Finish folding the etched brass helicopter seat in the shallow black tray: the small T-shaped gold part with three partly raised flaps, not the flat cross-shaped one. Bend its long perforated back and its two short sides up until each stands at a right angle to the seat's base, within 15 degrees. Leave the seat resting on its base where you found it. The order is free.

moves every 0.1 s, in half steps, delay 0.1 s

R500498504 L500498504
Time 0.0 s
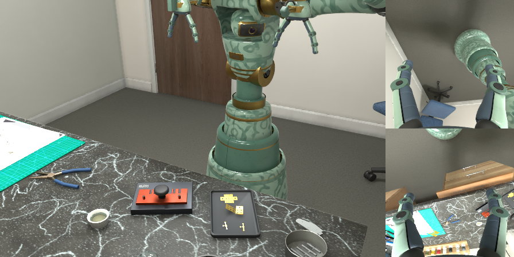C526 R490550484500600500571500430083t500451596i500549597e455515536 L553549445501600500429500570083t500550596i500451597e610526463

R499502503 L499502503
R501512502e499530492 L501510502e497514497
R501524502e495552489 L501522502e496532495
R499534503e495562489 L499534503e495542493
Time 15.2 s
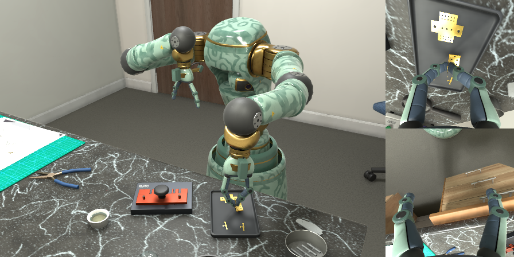C526 R490595484500600500571500430083t500450596i500549597e450576526 L516608386497599489596506529000t500501596i500495596e554573443

L503500507499442498500e488494503
L503500507500462500500
L502500505498482501500
L500502504
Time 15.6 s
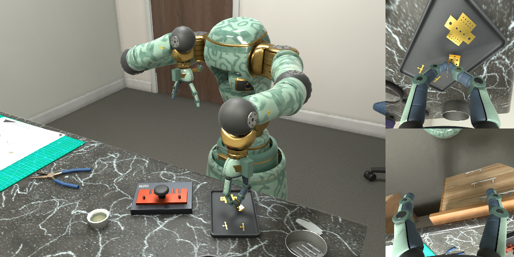C526 R490595484500600500571500430083t500450596i500549597e450576526 L516609387501599488583505556000t500501596i500495596e554573443

L500500504
hold
hold
Lt500494497i500511495
L500500504t500499500i500501500
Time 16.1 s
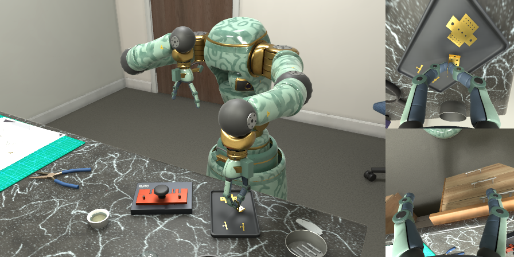C526 R490595484500600500571500430083t500450596i500549597e450576526 L516609387501599488582506556000t500502596i500495597e554573443

Lt500502500i500498500
Lt500504500i500496500
hold
Lt500504500
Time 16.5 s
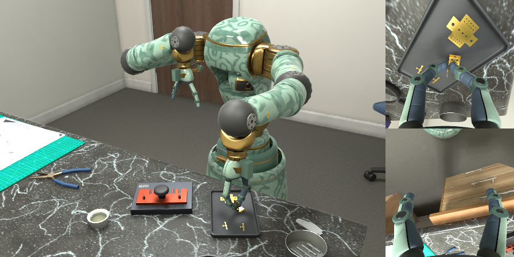C526 R490595484500600500571500430083t500450596i500549597e450576526 L516610387501599488582506556003t500505596i500492597e553573443

Lt500503500
Lt500503500
hold
hold
L502496504
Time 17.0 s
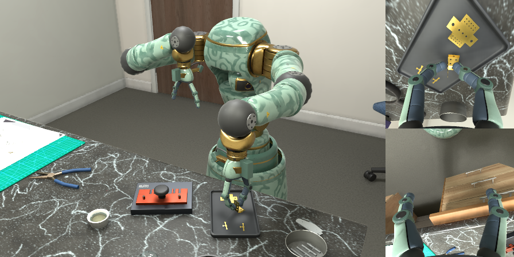C526 R490595484500600500571500430083t500450596i500549597e450576526 L516610387501599488582506556008t500509596i500491597e553573443

L502494504
L500488504
L500482504
L502478505
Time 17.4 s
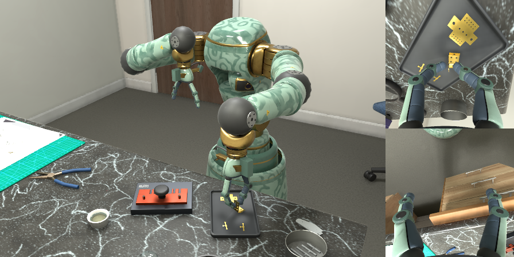C526 R490595484500600500571500430083t500450596i500549597e450576526 L516607386501599488582506556008t500509596i500491597e553572443

L502476505
L502478505501490502500
L504486505501474506500
L505492502503448512500
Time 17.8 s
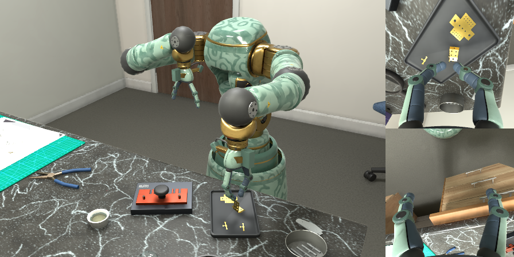C526 R490595484500600500571500430083t500450596i500549597e450576526 L516604387500599488577507564008t500509596i500491597e553570443

L507494501505416517500
L510496502506398519500
L512498501509392520500
L509500500511392519500
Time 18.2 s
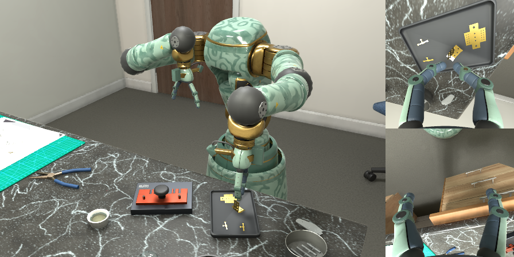C526 R490595484500600500571500430083t500450596i500549597e450576526 L518603386493599491514510599008t500509596i500491597e554571443

L509502500513394518500
L509502500514408516500e501498502
L507502501509434511500
L504500505505462507500
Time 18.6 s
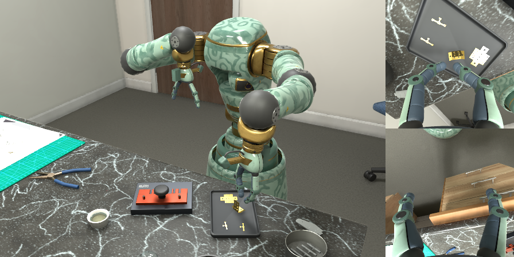C526 R490595484500600500571500430083t500450596i500549597e450576526 L519604385487599493446499584008t500509596i500491597e556571443

L501500506503484503500
hold
hold
hold
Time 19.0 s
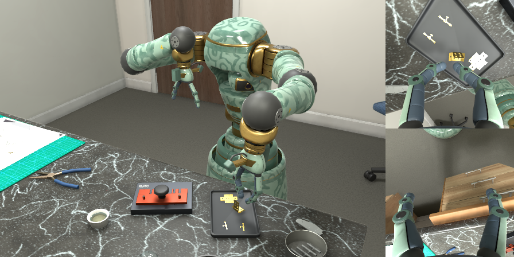C526 R490595484500600500571500430083t500450596i500549597e450576526 L519604385486599494442497582008t500509596i500491597e556571443

L500504504499502498500
L500512504
L498518505499500498500
L501518506
L501516506
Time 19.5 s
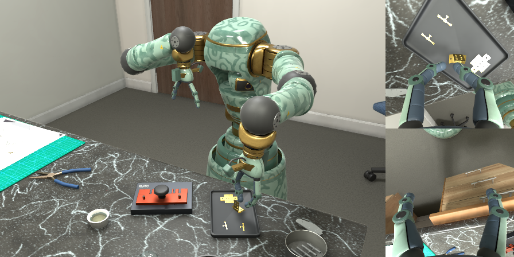C526 R490595484500600500571500430083t500450596i500549597e450576526 L519608385488599494443498582008t500509596i500491597e556573442

L502512504
L500508504
L501506506
L502506505
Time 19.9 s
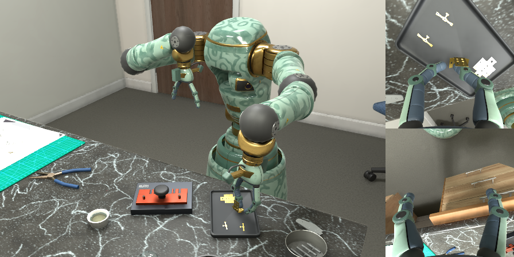C526 R490595484500600500571500430083t500450596i500549597e450576526 L519611385488599494443498582008t500509596i500491597e557575442

L502506504
L502508504
L500508504
L500508504t500502501
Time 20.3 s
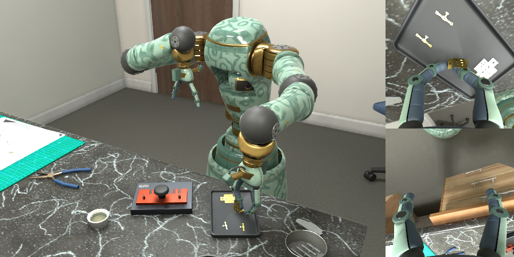C526 R490595484500600500571500430083t500450596i500549597e450576526 L519611385487599493443498582006t500508596i500491596e556575442

hold
hold
Li500514494
Li500514493
L502508504t500503502
